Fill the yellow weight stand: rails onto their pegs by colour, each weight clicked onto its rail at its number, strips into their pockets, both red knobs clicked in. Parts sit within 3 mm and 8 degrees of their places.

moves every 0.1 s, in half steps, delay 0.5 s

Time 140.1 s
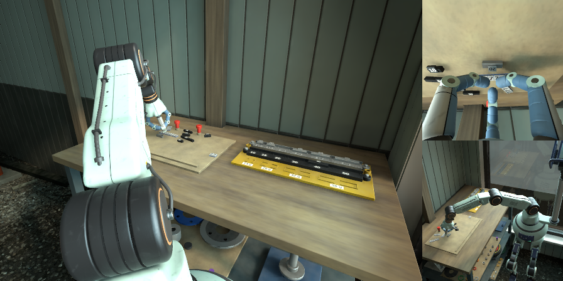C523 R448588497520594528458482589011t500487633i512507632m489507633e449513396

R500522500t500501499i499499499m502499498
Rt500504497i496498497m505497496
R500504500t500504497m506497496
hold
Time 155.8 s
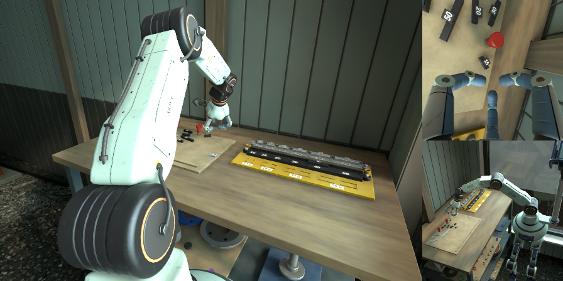C523 R502583493489586550570471565026t500479633i519510632m482510633e482496387

R500500500500500500500
hold
hold
R500502503t500506500i496498500m504498500
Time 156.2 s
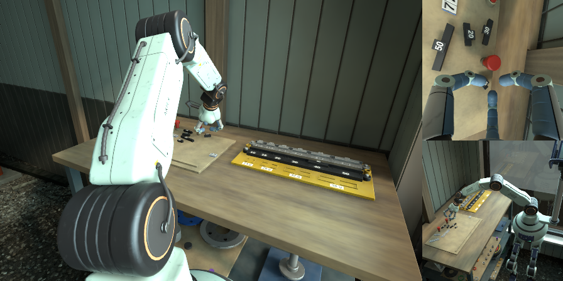C523 R496587497488583555575472559026t500479633i519510632m482510633e478497388

R499502508
R498504511i496498500m504498500
R499504508t500504500i496498500m504498500
R499502508501500502500t500504500i496498500m504498500
R497502510t500504500i496498500m504497500
R498504511t500505500i496498500m504497500
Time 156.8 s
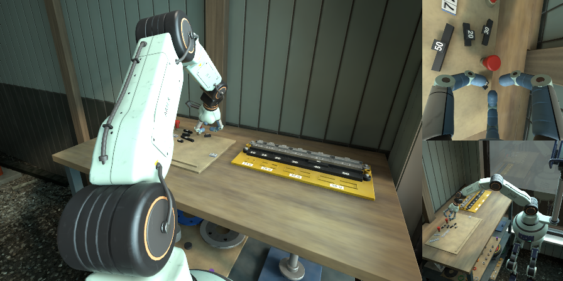C523 R496587497488583555575472559024t500480633i518510632m482510633e478498389

R500504510t500505500i496498500m504497500
R499510506t500505500i496498500m505498500
R498518501t500505500i496498500m505498500
R500522500i496498500m505498500
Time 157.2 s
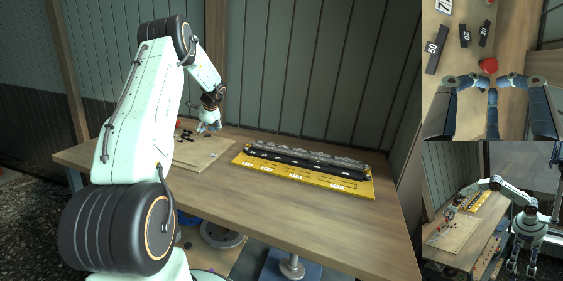C523 R495588499488583555576472559012t500487633i513507632m487507633e478499390

R502522499i495497500
Rt500504497i496498497m505497496
R500504500t500505497i496497497m505496496
hold
